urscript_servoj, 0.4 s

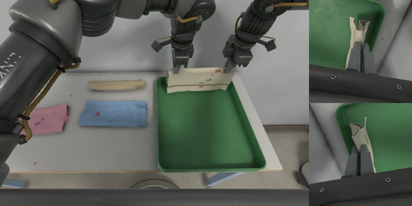R joints 118 32 -127 97 -63 16 62, 576 -289 152, 10 0 -99, -99 -1 -10, 4. L joints 109 -19 -116 58 -71 26 80, 574 -86 152, 11 0 -99, 99 1 11, 3. Torso joints 642. Base. Head 0 55. Camera 122 0 567, 57 0 -82, 0 -100 0
servoj([2.0580, 0.5551, -2.2082, 1.6943, -1.1082, 0.2714, 1.0875]) # right
rq_move(246) # right
servoj([1.9091, -0.3352, -2.0193, 1.0145, -1.2318, 0.4593, 1.3879]) # left
rq_move(247) # left
set_torso([0.642])
set_base([0.000, 0.000, 0.0000])
set_head([0.0008, 0.9610])

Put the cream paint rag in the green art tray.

servoj([1.9627, 0.5812, -2.1515, 1.6999, -1.1234, 0.1859, 1.0802]) # right
servoj([1.8483, -0.3289, -2.0305, 1.0391, -1.1995, 0.3949, 1.4146]) # left
rq_move(246) # left
set_base([0.000, 0.000, 0.0001])
